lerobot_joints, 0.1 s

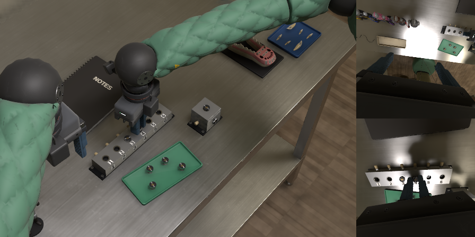R joints 100 22 -97 97 -82 85 -121, 759 58 48, 0 0 -100, 26 -97 0, 15. L joints 127 61 -100 111 114 -104 52, 645 345 306, 0 0 -100, 0 -100 0, 110. Torso joints 481. Camera 152 577 1147, 41 -44 -80, -70 -72 4
{"right_j1.pos": 99.9, "right_j2.pos": 22.4, "right_j3.pos": -96.9, "right_j4.pos": 97.3, "right_j5.pos": -81.6, "right_j6.pos": 85.4, "right_j7.pos": -121.0, "right_grip.pos": 13, "left_j1.pos": 126.6, "left_j2.pos": 61.0, "left_j3.pos": -99.7, "left_j4.pos": 111.0, "left_j5.pos": 114.4, "left_j6.pos": -104.3, "left_j7.pos": 51.7, "left_grip.pos": 100, "t1.pos": 480.8}

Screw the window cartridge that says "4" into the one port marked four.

{"right_j1.pos": 101.2, "right_j2.pos": 22.2, "right_j3.pos": -98.6, "right_j4.pos": 97.3, "right_j5.pos": -80.6, "right_j6.pos": 84.1, "right_j7.pos": -94.7, "right_grip.pos": 0, "left_j1.pos": 126.6, "left_j2.pos": 60.9, "left_j3.pos": -99.7, "left_j4.pos": 111.0, "left_j5.pos": 114.4, "left_j6.pos": -104.3, "left_j7.pos": 51.7, "left_grip.pos": 100, "t1.pos": 480.5}
